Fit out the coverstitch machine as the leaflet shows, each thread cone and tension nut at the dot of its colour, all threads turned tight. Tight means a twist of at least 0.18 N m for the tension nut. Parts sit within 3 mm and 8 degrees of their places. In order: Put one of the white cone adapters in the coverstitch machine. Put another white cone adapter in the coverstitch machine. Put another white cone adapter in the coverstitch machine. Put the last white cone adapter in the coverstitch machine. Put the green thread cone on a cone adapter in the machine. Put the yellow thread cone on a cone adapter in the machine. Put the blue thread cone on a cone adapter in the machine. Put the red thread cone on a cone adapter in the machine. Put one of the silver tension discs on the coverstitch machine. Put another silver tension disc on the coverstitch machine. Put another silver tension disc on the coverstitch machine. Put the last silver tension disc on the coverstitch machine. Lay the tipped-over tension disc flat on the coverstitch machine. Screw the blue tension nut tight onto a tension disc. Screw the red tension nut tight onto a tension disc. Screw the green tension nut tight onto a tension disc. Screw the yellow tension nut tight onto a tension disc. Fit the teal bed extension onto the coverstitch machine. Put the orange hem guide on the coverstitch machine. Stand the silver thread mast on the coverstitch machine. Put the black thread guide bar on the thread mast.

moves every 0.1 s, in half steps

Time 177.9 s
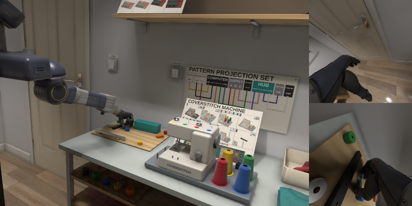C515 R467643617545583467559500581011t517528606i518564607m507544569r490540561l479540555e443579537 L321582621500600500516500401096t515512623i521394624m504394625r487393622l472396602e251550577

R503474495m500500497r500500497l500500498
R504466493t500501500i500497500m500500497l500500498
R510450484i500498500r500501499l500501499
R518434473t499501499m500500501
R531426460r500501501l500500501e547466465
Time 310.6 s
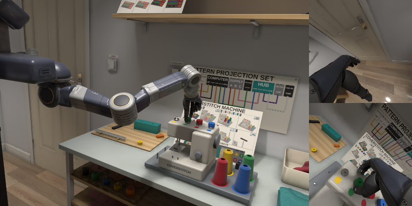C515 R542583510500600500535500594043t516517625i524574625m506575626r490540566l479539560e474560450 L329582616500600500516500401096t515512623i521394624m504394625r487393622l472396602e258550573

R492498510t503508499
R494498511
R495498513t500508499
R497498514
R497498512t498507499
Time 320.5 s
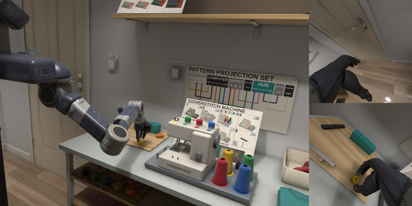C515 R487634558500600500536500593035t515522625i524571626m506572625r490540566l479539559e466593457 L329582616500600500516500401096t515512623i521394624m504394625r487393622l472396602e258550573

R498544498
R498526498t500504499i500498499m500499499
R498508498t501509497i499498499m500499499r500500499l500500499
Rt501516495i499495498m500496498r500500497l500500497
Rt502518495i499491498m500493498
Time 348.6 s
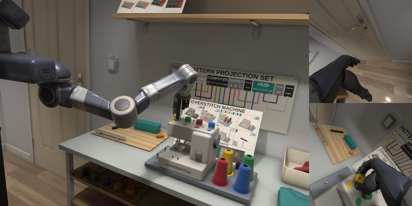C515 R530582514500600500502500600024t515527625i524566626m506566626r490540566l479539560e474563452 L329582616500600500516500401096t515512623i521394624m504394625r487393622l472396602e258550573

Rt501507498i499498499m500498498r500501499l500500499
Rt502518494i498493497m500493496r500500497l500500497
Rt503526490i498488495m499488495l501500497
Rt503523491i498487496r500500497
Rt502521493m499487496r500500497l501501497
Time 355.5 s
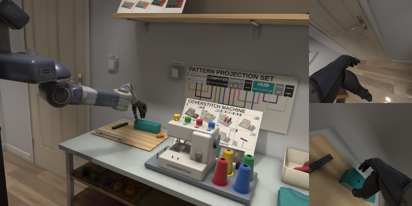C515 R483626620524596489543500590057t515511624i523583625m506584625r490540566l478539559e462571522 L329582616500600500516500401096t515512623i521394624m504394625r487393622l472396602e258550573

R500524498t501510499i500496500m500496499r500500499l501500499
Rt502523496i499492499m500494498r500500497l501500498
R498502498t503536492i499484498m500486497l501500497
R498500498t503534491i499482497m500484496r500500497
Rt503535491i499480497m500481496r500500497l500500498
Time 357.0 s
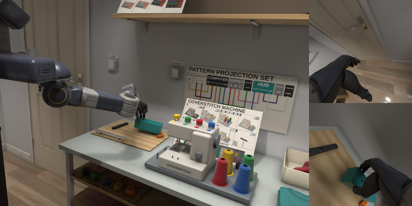C515 R486620603526597494525499597050t516515624i524580625m506580625r490541557l478542551e473572502 L329582616500600500516500401096t515512623i521394624m504394625r487393622l472396602e258550573

R513488406498466500500e524506399
R511490412500464502500i498484498r500502499e513510403
R511488414500464502500e506508409
R512488417500466500500e500506416
R512488419500466500500
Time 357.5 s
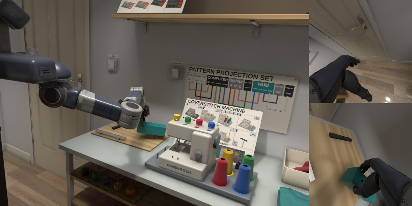C515 R489618579526597502493499600050t516515624i523580625m506580625r490543556l478542551e477574474 L329582616500600500516500401096t515512623i521394624m504394625r487393622l472396602e258550573

R511488423500466500500
R511490423498466500500
R511490423498464500500
R511490423500464500500e483510447
R511492423500466500500e484506453
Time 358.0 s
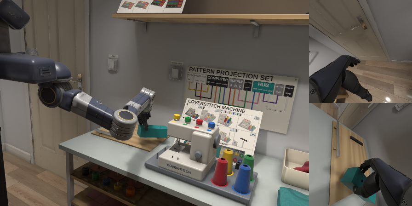C515 R493615558524597511460500592050t516515624i523580625m506580625r490543556l478542551e473577457 L329582616500600500516500401096t515512623i521394624m504394625r487393622l472396602e258550573

R511492421500466500500t501530493e484504460
R512490419500466500500e484502462
R513490415498466500500e485500466
R514490411498466500500e487496468
R514490407500466500500e487494468
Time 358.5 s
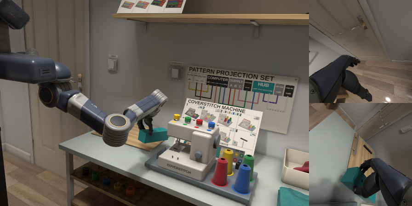C515 R496614535519597518432500574050t516515624i523580625m506580625r490543556l478542551e468578445 L329582616500600500516500401096t515512623i521394624m504394625r487393622l472396602e258550573

R513490403500468500500e487490468
R513490403498470500500e486488470
R514494409498474500500e487490475
R511504431500482500500t500530492e490496481
R506510456500490500500e492500488
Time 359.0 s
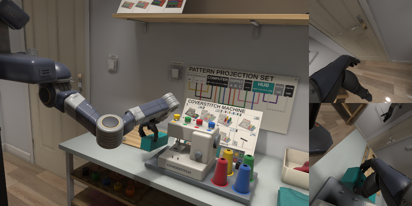C515 R500613511514596523416499554050t515515624i523580625m506580625r490543556l478542551e464576437 L329582616500600500516500401096t515512623i521394624m504394625r487393622l472396602e258550573

R501508478498496500500
hold
hold
hold
hold
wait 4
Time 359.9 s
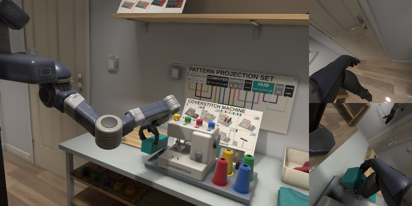C515 R500614509513597522415500552050t514515624i523580625m506580625r490543556l478542551e463576437 L329582616500600500516500401096t515512623i521394624m504394625r487393622l472396602e258550573

R515498489505498495500
R531500480510498492500
R533502479512498490500t503531493i499484498
R531502480510500490500t508530493m499483496
R523500487
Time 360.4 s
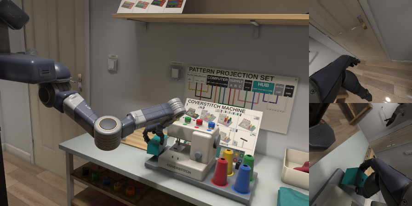C515 R507614505517594531413500549050t507517624i525580625m508583625r490543556l478542551e463578437 L328582616500600500516500401096t515512623i521394624m504394625r487393622l472396602e258550573

R514500493503504497500t512527494i498485498m498482496
R509500496501506496500t513526495i498486498m498483497
Rt514525495
Rt514524495
R507506497
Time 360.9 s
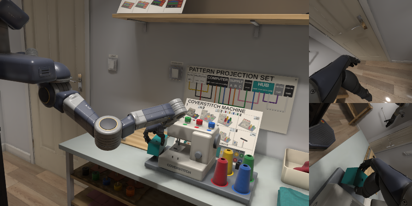C515 R507614505517593532412499548051t511516624i525580625m508583625r490543556l478542551e463578437 L328582616500600500516500401096t515512623i521394624m504394625r487393622l472396602e258550573

R509510498499508496500i497486498
R509512496t512527493i497485498m497482496
R509512496499508496500t512529493i497484498m497481496e493500492
R500500498500500500500i497483498
Rt513531492m498480496
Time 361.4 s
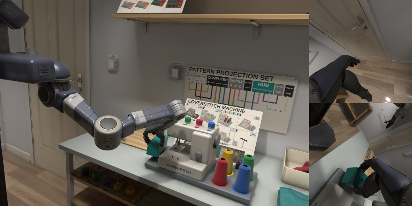C515 R507615505515593533411498546051t514516624i524581625m507582625r490543556l478542551e463578437 L328582616500600500516500401096t515512623i521394624m504394625r487393622l472396602e258550573

hold
hold
Rm498481496
hold
hold
R498496502
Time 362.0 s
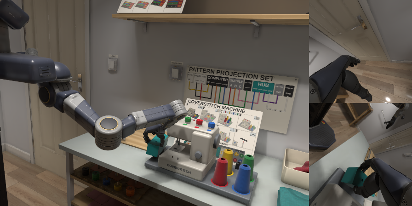C515 R507615505515593533411498546051t514516625i524581625m506583625r490543556l478542551e463578437 L329582616500600500516500401096t515512623i521394624m504394625r487393622l472396602e258550573

R488490508
R479490512
R472494514
R479498510t503532491i499482497m500485496
R489498504t499532492
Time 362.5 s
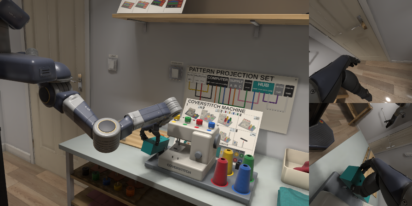C515 R502614508517593532412499548050t524515625i522581625m505579625r490543556l478542551e462579436 L329582616500600500516500401096t515512623i521394624m504394625r487393622l472396602e258550573

Rt496531492m500487496
Rt495530493i499483498m500488497
hold
Rt496529493i500484498
Rt497528493
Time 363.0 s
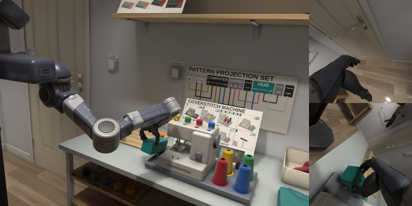C515 R502614509517593531413499549050t520515625i523581625m505580626r490543556l478542551e461580436 L329582616500600500516500401096t515512623i521394624m504394625r487393622l472396602e258550573

Rt497528493
R496496501
Rm500485496
Rt499529493
R498498498
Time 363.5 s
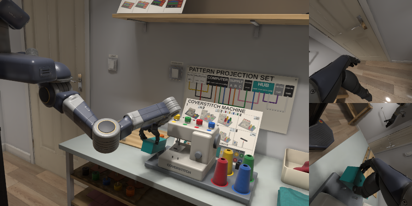C515 R501614509517593531413499548051t517515624i524581625m506581626r490543556l478542551e461580436 L329582616500600500516500401096t515512623i521394624m504394625r487393622l472396602e258550573

hold
hold
hold
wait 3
R496502499t499528493m500485496
R496508499
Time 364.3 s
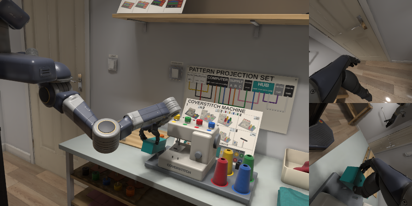C515 R501614509517593531413499548051t516515624i524580625m506581626r490543556l478542551e461580436 L329582616500600500516500401096t515512623i521394624m504394625r487393622l472396602e258550573

R497510497502502498500
R498508498
R498508498500502500500
R497508497
R496508499500502500500
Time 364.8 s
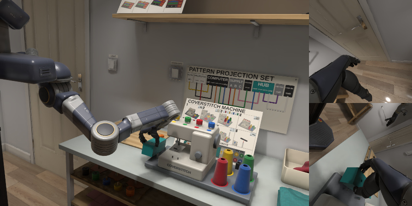C515 R501618509517593532413499550051t514515624i524580625m506581626r490543556l478542551e460582435 L329582616500600500516500401096t515512623i521394624m504394625r487393622l472396602e258550573

R496508499
R497510497500502498500
R498510498t503529493i499486498
R498508498500502500500
R498510500
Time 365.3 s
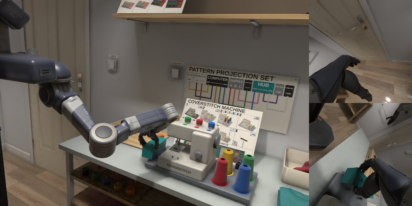C515 R501620509519593531414500551051t514515624i524580625m506581626r490543556l478542551e459584435 L329582616500600500516500401096t515512623i521394624m504394625r487393622l472396602e258550573

R496510499
R496510499
R498508498t503530493i498485498
R498508498
R498506500
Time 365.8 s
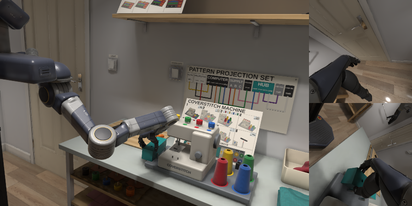C515 R501623509519593532414500551051t514515624i523580626m506581625r490543556l478542551e458586435 L329582616500600500516500401096t515512623i521394624m504394625r487393622l472396602e258550573

R498498500
hold
R500498498t504531492m500484496
hold
hold
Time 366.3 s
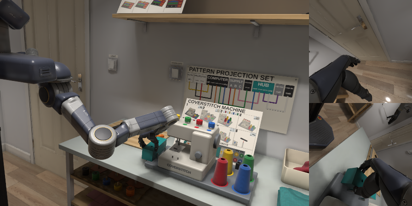C515 R501623509519593532414500551051t514515624i523580626m506581625r490543556l478542551e458585435 L329582616500600500516500401096t515512623i521394624m504394625r487393622l472396602e258550573

hold
R498498500498506502500t504532492i499484497
R498496500498510502500
R498496498500510500500
R498498498500512500500t504531492
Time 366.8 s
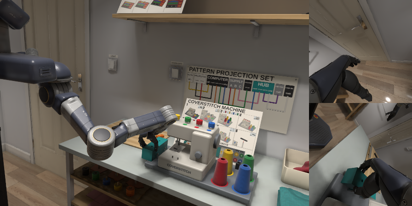C515 R501623509520593530418500557051t514515624i524580626m506581625r490543556l478542551e457586435 L329582616500600500516500401096t515512623i521394624m504394625r487393622l472396602e258550573

R498498500498512500500
R498498500498510500500
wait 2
Rt503523496i499488499m499488498
R498500498t501508499i500496499m500496499
Rt500499500i500501500m500501500
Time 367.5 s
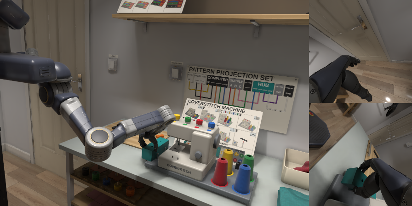C515 R501623509522594528421500561052t514514624i524580626m507582625r490543556l478542551e456587433 L329582616500600500516500401096t515512623i521394624m504394625r487393622l472396602e258550573

R500500498t500498500i500502500m500502500
Rt500497500i500503500m500503500
Rt500496500i500504500m500504500
Rt501495500r500498504l501498503
Rt501498500i499500500m500501500r500499503l501497504
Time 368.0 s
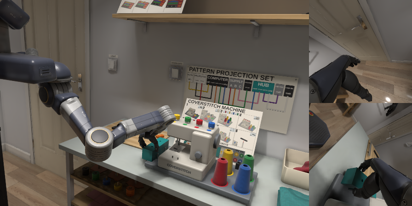C515 R501623508522594527421500562062t514509624i524585626m507587625r490542557l478541552e456587434 L329582616500600500516500401096t515512623i521394624m504394625r487393622l472396602e258550573

Rm500498500r500498507l500499504
R498500500500496500500i500499500r500499504l500499502
R498500500502490500500l500500502
Rt500501500r500500502
Rr500500502l500500502
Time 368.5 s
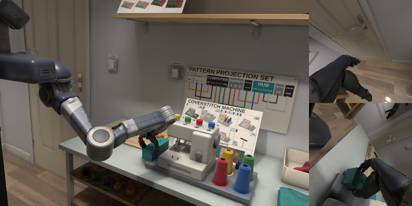C515 R501623509520593529419500558060t515509624i524584626m507584625r490540563l478540556e457587434 L329582616500600500516500401096t515512623i521394624m504394625r487393622l472396602e258550573

R500498502502498498500r500500502
R503500507505498495500r500500502l500500502
R506504511508498493500r500500502
R509504516510496492500
R509504516512496492500l501500501
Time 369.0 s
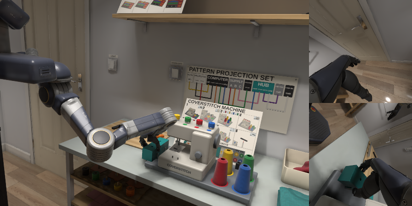C515 R503624512524590536417500556060t515510624i524584626m507584625r490540566l478540558e456588436 L329582616500600500516500401096t515512623i521394624m504394625r487393622l472396602e258550573

R507504514512496492500
R506502511510498494500e500502502
R503500507505498495500l500499501e502498500
hold
hold
Rt500504500i500496500m500496500
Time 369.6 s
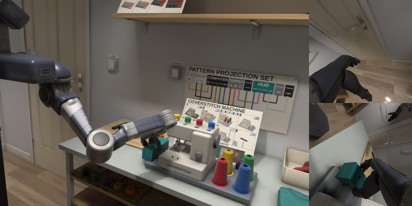C515 R504625515527587541416500554060t515510624i524584626m507584625r490540566l478539560e456590436 L329582616500600500516500401096t515512623i521394624m504394625r487393622l472396602e258550573

Rt500511500i500489500m500489500
Rt501509500i499496500m499496500r500500499l501500499
Rt502522497i499491499m499491498r500500497l501500498
Rt503536491i498486497m499486496l501500497
Rt503537490i499482497m500483495r500500497
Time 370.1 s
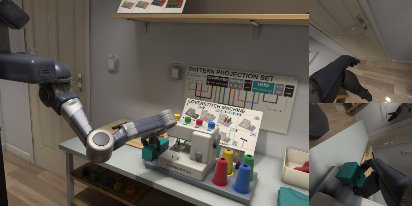C515 R504625515527587541416500554051t515515624i524580626m506580625r490540564l479539558e456590436 L329582616500600500516500401096t515512623i521394624m504394625r487393622l472396602e258550573

Rt503538489i498479496m500481495r500500497l501500497
Rr500500497
Rr500500497l501501498
Rr500500497l500500498
hold
Rr500501497l500500498
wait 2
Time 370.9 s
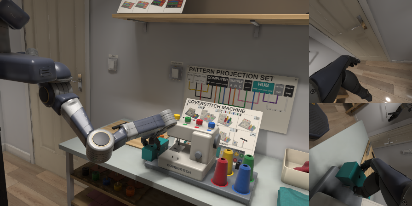C515 R504624515527587541416500554050t515515625i523580625m507580625r490541557l479540552e456590436 L329582616500600500516500401096t515512623i521394624m504394625r487393622l472396602e258550573

Rr499501499l500501499
hold
R500498498
Rt502537489r500502499l500501499
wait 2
R496486499
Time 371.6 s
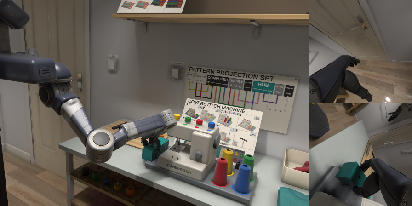C515 R505624515527587541416500554050t514515624i523580625m507580625r490543556l478541551e456590436 L329582616500600500516500401096t515512623i521394624m504394625r487393622l472396602e258550573

R496472501
R496456501
R498450498
R513462488
R527480479e516478503
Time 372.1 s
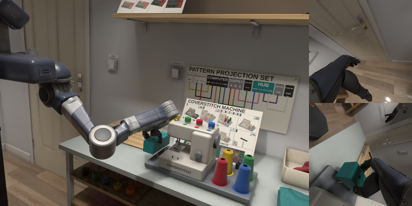C515 R506615514527587541416501554050t514515624i523580625m507580625r490543556l478541551e458586436 L329582616500600500516500401096t515512623i521394624m504394625r487393622l472396602e258550573

R531494478e515480505
R529500480
R515500487
hold
hold
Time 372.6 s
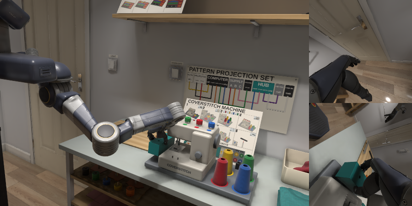C515 R512615510527587541416500554050t514515624i523580625m507580625r490543556l478541551e461583437 L329582616500600500516500401096t515512623i521394624m504394625r487393622l472396602e258550573

hold
hold
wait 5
R496500499502498498500
R497502497505498497500
R497502497507500495500
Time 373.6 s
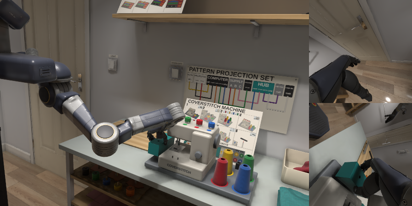C515 R512615510527586543416500554050t514515624i523580625m507580625r490543556l478541551e460584437 L329582616500600500516500401096t515512623i521394624m504394625r487393622l472396602e258550573

hold
R497500497502500498500
R498498498
hold
hold
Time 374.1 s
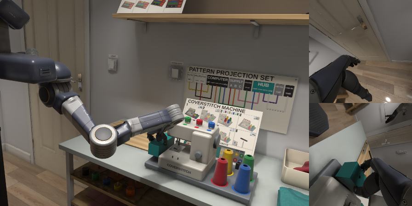C515 R512616510529585545416500554050t514515624i523580625m507580625r490543556l478541551e459585436 L329582616500600500516500401096t515512623i521394624m504394625r487393622l472396602e258550573

hold
R497502497
R497506497
R498508500
R498510500
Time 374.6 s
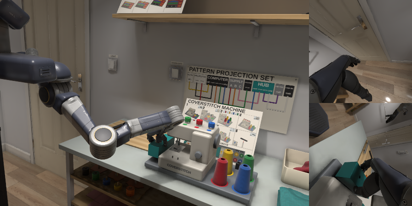C515 R512618510529585545416500554050t514515624i523580625m507580625r490543556l478541551e459586436 L329582616500600500516500401096t515512623i521394624m504394625r487393622l472396602e258550573

R498510500t503537489i499480496m499480494l500501500
R498508498
R497508497
R496508499
R498508500
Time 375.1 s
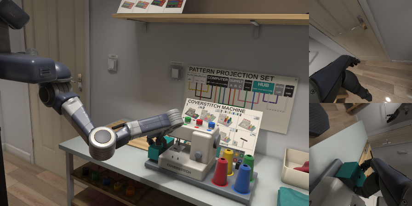C515 R511621510529585545416500554050t514515624i524580625m507580625r490543556l478542551e458588437 L329582616500600500516500401096t515512623i521394624m504394625r487393622l472396602e258550573

R498508498
R498498498
hold
hold
hold
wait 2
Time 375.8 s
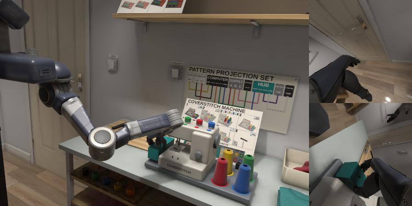C515 R511621510529585545416501554050t514516624i524580625m507581625r490543556l478542551e458588437 L329582616500600500516500401096t515512623i521394624m504394625r487393622l472396602e258550573

R498496498t503532491i498483497m499483495
Rt501514498i499493499m500493498
Rt500499500i500501500m500501500
R500496498t500498500i500502500m500502500
Rt500497500i500502500m500502500
Rt500495500i500503500m500503500
R498498498t500486500i500509500m500509500r500498504l500499503
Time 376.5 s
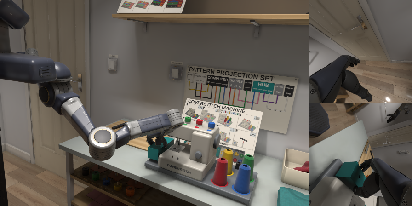C515 R511620510529585545416500554055t514515624i524584625m507584626r490543556l478542551e458588437 L329582616500600500516500401096t515512623i521394624m504394625r487393622l472396602e258550573

Rt501488500r500499503
Rt501494500i500503500m500503500r500498507l501498506
Rt501500500i500498500m500498500l501499503
Rt500502500r500500504l501498504
Rr500500502l501499503
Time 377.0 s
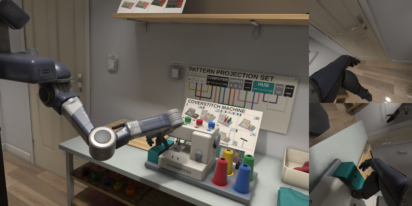C515 R512620510529585545416500554071t515504624i524589626m507589626r490541563l479540557e458588437 L329582616500600500516500401096t515512623i521394624m504394625r487393622l472396602e258550573

R498492500r500500502
R498478502t500501500l500500502
R494472507r500500502
R491476514502504500500r500499501
R489486522502506500500
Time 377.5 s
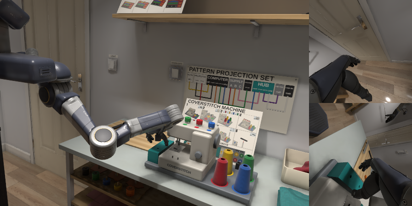C515 R511616512529584545416500555069t515505624i524589626m507589626r490541566l479539560e459587437 L329582616500600500516500401096t515512623i521394624m504394625r487393622l472396602e258550573

R488496528500508500500
R487500538500512500500
R489496551500518500500e503504507
R486488562500524500500
R482482572500528500500
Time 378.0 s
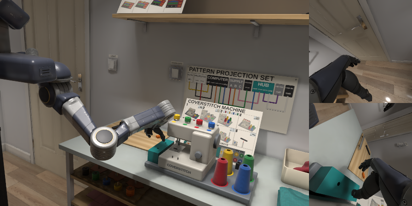C515 R508615522534585541424500564069t515505624i524589626m507589626r490540566l479539560e459588439 L329582616500600500516500401096t515512623i521394624m504394625r487393622l472396602e258550573

R481482578500528498500
R480484580500528498500e518494522
R482486570502522500500e520490523
R486490552502514500500
R491494531500508500500
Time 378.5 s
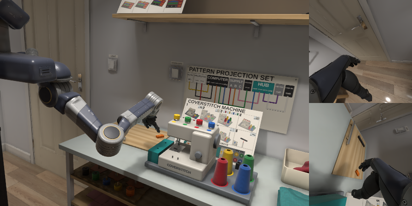C515 R504611544543585531442500581069t515505624i524589626m507589626r490540566l479539560e463587445 L329582616500600500516500401096t515512623i521394624m504394625r487393622l472396602e258550573

hold
hold
R498498498
hold
B499498504
